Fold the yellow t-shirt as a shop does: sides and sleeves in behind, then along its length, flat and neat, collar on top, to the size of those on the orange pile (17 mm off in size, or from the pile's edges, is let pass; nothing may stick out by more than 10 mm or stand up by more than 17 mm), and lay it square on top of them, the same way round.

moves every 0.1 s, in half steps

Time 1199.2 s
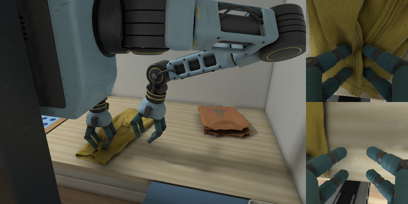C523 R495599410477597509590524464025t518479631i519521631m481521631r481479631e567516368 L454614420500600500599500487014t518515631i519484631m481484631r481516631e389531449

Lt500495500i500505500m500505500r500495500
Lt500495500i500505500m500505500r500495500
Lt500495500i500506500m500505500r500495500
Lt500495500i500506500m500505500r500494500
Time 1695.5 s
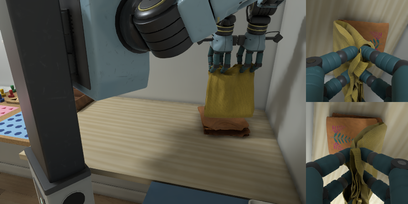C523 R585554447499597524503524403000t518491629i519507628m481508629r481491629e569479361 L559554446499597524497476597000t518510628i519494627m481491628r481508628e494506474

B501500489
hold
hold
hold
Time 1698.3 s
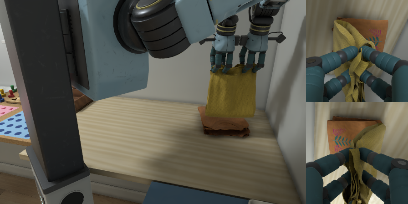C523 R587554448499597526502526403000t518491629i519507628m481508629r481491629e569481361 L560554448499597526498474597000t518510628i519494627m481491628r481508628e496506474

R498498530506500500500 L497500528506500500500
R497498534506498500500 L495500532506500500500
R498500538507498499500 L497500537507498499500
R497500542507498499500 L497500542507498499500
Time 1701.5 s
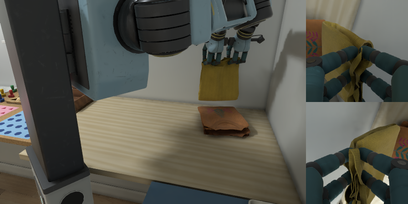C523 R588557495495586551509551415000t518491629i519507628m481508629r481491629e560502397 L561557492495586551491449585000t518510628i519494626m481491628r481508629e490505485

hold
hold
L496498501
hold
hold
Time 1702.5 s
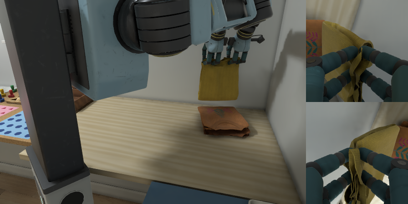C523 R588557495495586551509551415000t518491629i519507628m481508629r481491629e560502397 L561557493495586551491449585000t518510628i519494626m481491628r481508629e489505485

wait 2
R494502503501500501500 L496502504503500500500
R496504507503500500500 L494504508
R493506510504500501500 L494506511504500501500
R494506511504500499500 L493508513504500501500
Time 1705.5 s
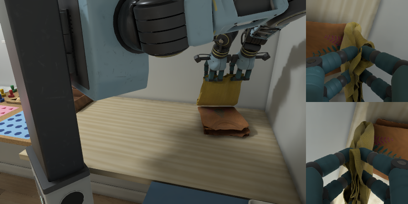C523 R587570477496584554507554416000t518491629i519507628m481508629r481491629e571499376 L560570474495585553493447584000t518510628i519494626m481491628r481508629e494512478

R499512473 L497512475
R499512476497500500500 L497514477499502499500
R497512477497502500500 L497514477
R496512479 L497512480497502500500
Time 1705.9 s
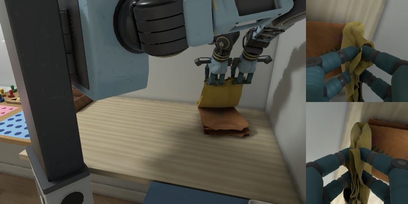C523 R588573472496585552506553415000t518491629i519507628m481508629r481491629e572499373 L560573470496585552494448585000t518510628i519494626m481491628r481508629e495513476

R497512480497500500500 L496512482497500500500
R499512482497500500500 L496510484497500500500
R496512484 L497512486
R496510487 L497510486
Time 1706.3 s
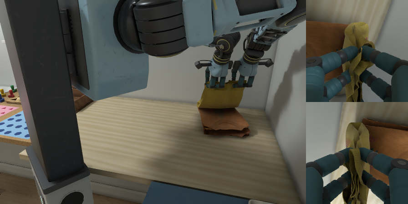C523 R588575469496586551506551414000t518491629i519507628m481508629r481491629e573499371 L560575467496586551494449586000t518510628i519494626m481491628r481508629e496515474

R497508489499502499500 L496510487499502499500
R499508487 L497508489
R497508489 L497508491497500500500
R496508490497500500500 L497508491497500500500
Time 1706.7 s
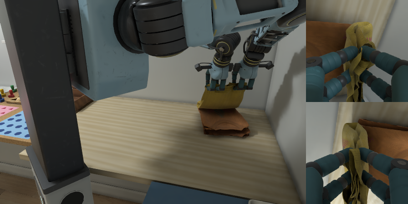C523 R588577467497586551505551414000t518491629i519507628m481508629r481491629e573499370 L561577465497586551494449586000t518510628i519494626m481491628r481508629e496516474

hold
hold
hold
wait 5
R497502494 L496502496
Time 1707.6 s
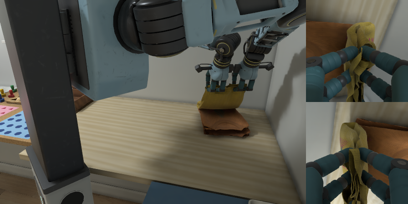C523 R587578466497587550505550413000t518491629i519507628m481508629r481491629e573499370 L561578464497587550494450587000t518510628i519494626m481491628r481508629e496516473

R497504491 L496506493
R497508489 L497508489
R497510489 L497510489
R497512486 L497512486
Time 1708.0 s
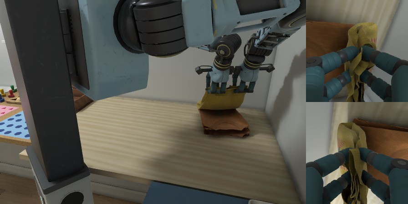C523 R588580464497587550505550413000t518491629i519507628m481508629r481491629e573499369 L561579463497587550494450587000t518510628i519494626m481491628r481508629e496517472

R497514483 L497514486
R497516480 L497516483500502500500
R497518480500502500500 L497518483
R497522480 L497522480
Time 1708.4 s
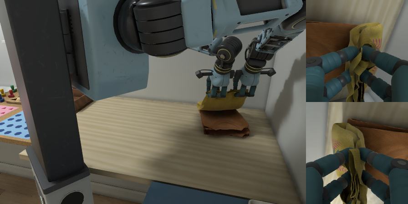C523 R588582461497587550505550413000t518491629i519507628m481508629r481491629e574500367 L561582460497587550495450587000t518510628i519494626m481491628r481508629e497518470

R497524480 L497524480
R499528479e506524486 L497528480
R499530479 L497530480
R499530479 L497532480499502499500
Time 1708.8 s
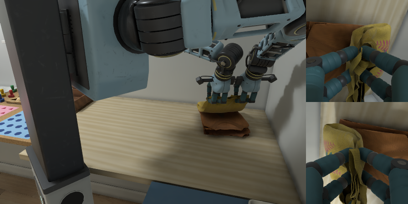C523 R588587458497587550505550413000t518491629i519507628m481508629r481491629e575503365 L561587457497587550495450587000t518510628i519494626m481491628r481508629e498521467

R497530480499502499500 L497532480
R497530483 L497530483
R496530484 L497530486497502500500
R497530486497500500500 L497528489
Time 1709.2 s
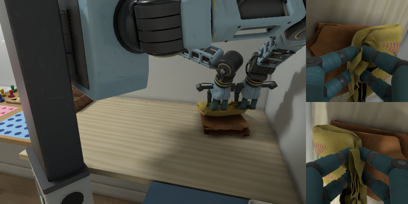C523 R588593455498587549504549413000t518491629i519507628m481508629r481491629e575505364 L561593453498587549496451587000t518510628i519494626m481491628r481508629e498524464

R497528489e501524499 L499526490
R497524491497500500500e501526496 L497524491499500499500
R497522491e501524499 L496522493499500499500
R497518491499502499500e503520500 L497520494
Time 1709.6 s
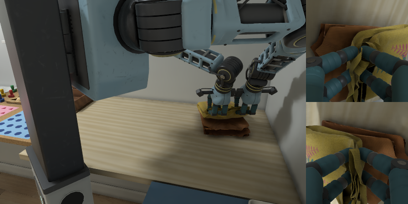C523 R588598453497588548504548412000t518491629i519507628m481508629r481491629e575508363 L561598452498588548496452588000t518510628i519494626m481491628r481508629e498526462

R497516494e500514503 L496516496497502500500
R497514497 L497514497
R497512497497500500500 L497512497
hold
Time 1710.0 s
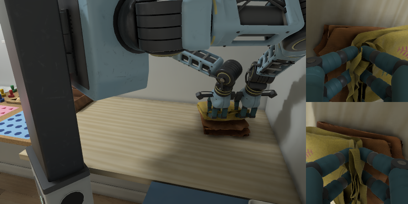C523 R588600452498588547504547412000t518491629i519507628m481508629r481491629e575510363 L561600451498588547497453588000t518510628i519494626m481491628r481508629e498528461

hold
hold
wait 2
R497500500493500499500 L496502501492500500500
R497502500484500498500 L497502500484500498500
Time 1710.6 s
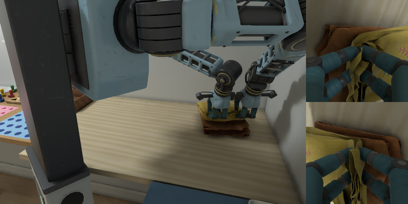C523 R588601452498589545504545411000t518491629i519507628m481508629r481491629e575510364 L561601451498589545497455589000t518510628i519494626m481491628r481508629e498528461

R497504500477500500500 L497504500476500498500
R496504499473502498500 L497504500473500498500
R496504499472502497500 L496506501470500498500m500534475
R497506500472500497500 L496506499470500498500
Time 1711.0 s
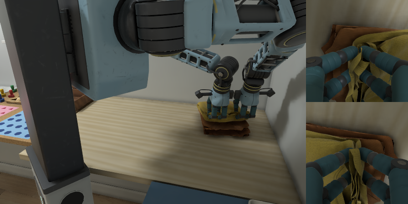C523 R588602451499595531504531405000t518491628i519507628m481508629r481491629e574509370 L561602451499595530496470595000t518510628i519494627m481491628r481508629e496529466

R497506500473500498500 L496506499473500498500
R497506500475500500500r500536472 L496506499476500498500i500530478m500534475r500466474
R497504497477500500500t500516491i500475484m500474483r500527482 L497504500479500498500t500484491i500522486m500525484r500474483
R497502497480500497500t500501499i500495497m500494497r500507496 L497502500480500497500t500498499i500503499m500506497r500494497
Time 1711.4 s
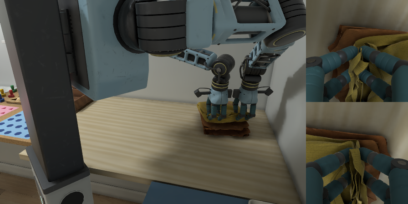C523 R588604451499599516504516401000t518491628i519507628m481508629r481491629e571510378 L561603450499599517496483599000t518510628i519494627m481491628r481508629e494530471

R497502497483500497500t500490502i500511502m500510502r500491501e488516523 L497502497482502498500t500509502i500488504m500491502r500510502
R496500496486500497500t500489503i500514503m500512503r500488502 L497502497486502500500t500511503i500485505m500488503r500513503
R497502491489502500500t500489503i500515503m500513503r500487503 L497502494489500500500t500511503i500484504m500488503r500514503
R499502490t500493501i500507501m500507501r500493501 L497502491493500499500t500504501i500493501m500494501r500508501
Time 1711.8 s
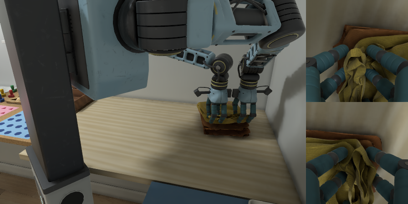C523 R588604450500600508503508400025t518479631i519520631m481520631r481480631e570511381 L561604449500600508496492600025t518521631i519480631m481480631r481520631e492531473

R497502489t500495501i500502501m500502500r500498501 L496502490i500498500r500502500
R497500489499500499500i500499500r500501500 L496502490t500499500i500501500r500499500
R497500489t501500500m500497500 L497500489m500501500
R497500489t500507498i500492498m500491498r500508498 L497500489
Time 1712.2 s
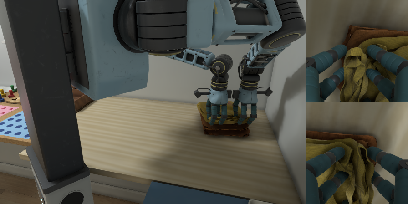C523 R588604448500600507503507400028t519477632i519520631m481519631r481480631e570511380 L561604447500600507496493600025t518520631i519479631m481480631r481521631e492531473

Rt500512496i500486495m500486495r500514495
hold
Rt500505499i500494498m500494498r500506498 Lr500498500
Rt500500501i500501501m500500501r500500501
Ri500503502m500502501r500499501
Rt500499501i500504502m500502501r500498501 Lr500499499
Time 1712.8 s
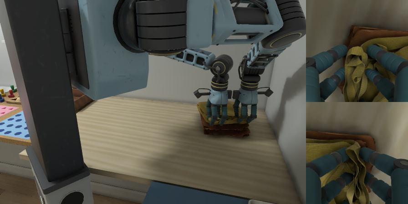C523 R588604447500600507503507400008t519486629i519510628m481510629r481489629e571511379 L561604447500600507496493600025t518520631i519480631m481480631r481520631e493531473

Rt500499501m500502501r500498501
Ri500503501
Ri500502501m500502501
Rr500499501
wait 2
Rt500499500i500501500r500499500
Rt500497501i500503501m500504501r500496501
Rt500493501i500507501m500508501r500492501
Rt500493501i500508501m500509501r500491501 Lr500500501
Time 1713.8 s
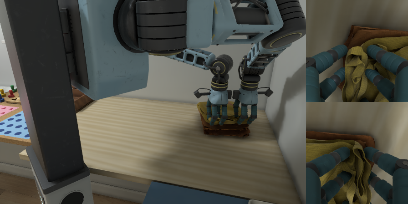C523 R588604447500600507503507400016t519483631i519516631m481515630r481485631e571511379 L561604447500600507496493600025t518520631i519480631m481480631r481520631e493531473

Rt500494500i500506500
Rt500496500
Rt500497500 Lr500499500
Rt500499500
R496496499i500501500m500502500
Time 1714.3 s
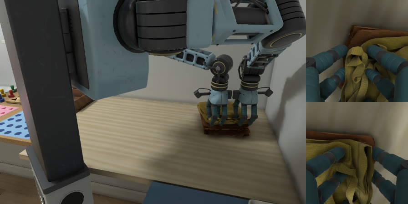C523 R588604447500600507503507400031t519476631i519523631m481523631r481477632e571511379 L561604447500600507496493600025t518520631i519480631m481480631r481520632e493531473

R497496497
Ri500501500m500501500
Lr500499499
hold
R497496497
